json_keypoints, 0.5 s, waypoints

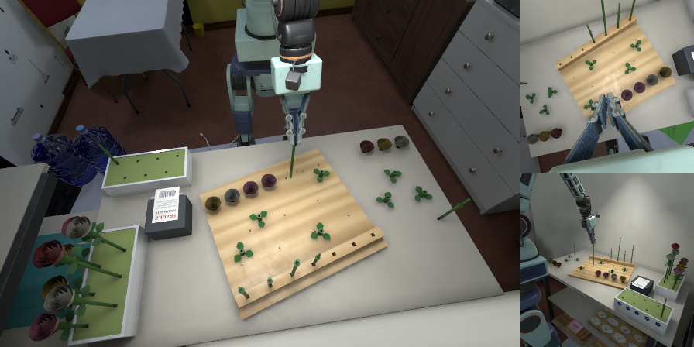R 506 55 1057, 31 3 -95, 11 -99 0, 4. Base. Camera 904 -18 1524, -53 -3 -85, 2 100 -5
{"arm": {"points": [468.9, 51.3, 1171.3, 504.5, 66.9, 1057.1, 507.0, 43.2, 1057.1]}, "base": [0.0, 0.0, 0.000]}

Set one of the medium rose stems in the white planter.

{"arm": {"points": [437.2, -143.0, 1190.0, 474.2, -133.5, 1075.8, 474.2, -153.5, 1075.9]}, "base": [-0.2, -0.1, 0.000]}
